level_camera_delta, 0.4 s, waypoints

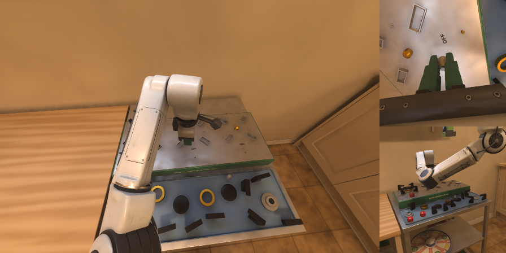R -6 420 242, 1 100 0, -8 0 -100, 14. Base. Head 10 54. Camera 1328, 0 81 59, 100 0 0

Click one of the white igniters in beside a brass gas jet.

R566514570501500502486 B500500500
